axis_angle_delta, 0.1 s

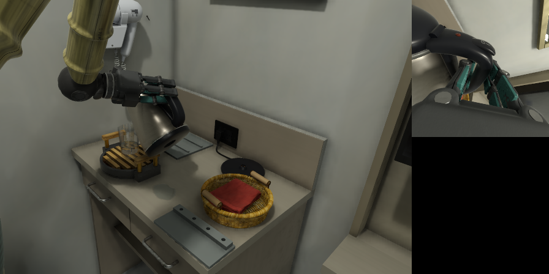R 633 115 295, 97 -16 -19, 4 -66 75, 26. Base. Camera 202 -564 528, 59 69 -42, 77 -63 5

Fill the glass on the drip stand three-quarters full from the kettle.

position: -0.3 0.7 0.2; rotation: -0.96 -0.29 0.00 2.5; gripper: 0.0
base: 0.0 0.0 0.0
